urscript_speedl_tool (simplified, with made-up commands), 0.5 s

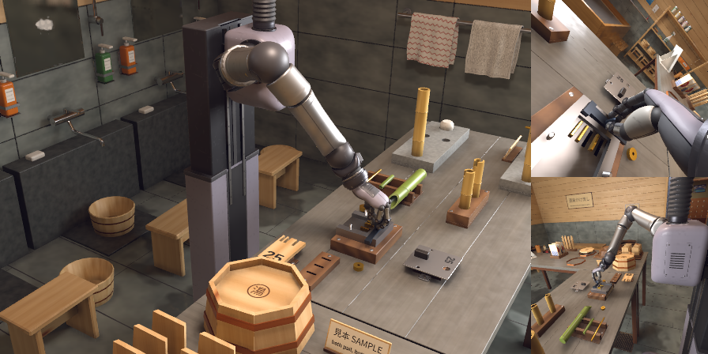R 274 797 1354, 9 99 8, 80 -2 -61, 5, tips 12 28 104, 20 45 105, 5 46 106, -8 36 47. Base. Camera 874, 0 44 90, 100 0 0

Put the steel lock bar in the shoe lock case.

speedl(in_tool([0.002, -0.001, 0.008, -0.01, -0.14, -0.01]), a=5)
rq_move(255)
set_thumb([-0.003, 0.000, -0.001])
set_index([0.000, 0.000, 0.000])
set_middle([0.000, 0.000, 0.000])
set_ring([0.000, 0.000, 0.000])
set_base([0.000, 0.000, 0.000])
